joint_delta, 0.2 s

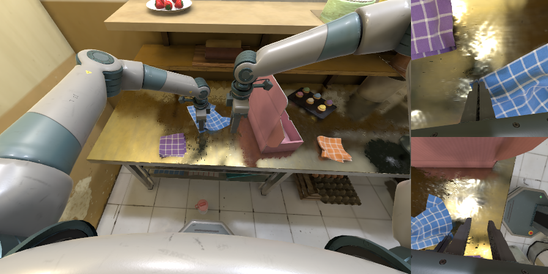R joints 109 24 -120 111 99 -63 -10, 544 -93 177, 0 0 -100, -100 -2 0, 38. L joints 87 13 -117 79 -88 63 162, 654 53 19, 0 0 -100, 99 12 0, 2. Torso joints 777. Base. Head 3 54. Camera 130 3 671, 58 3 -82, 5 -100 0

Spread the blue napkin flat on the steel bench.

L506517494554486496515498 B500500500
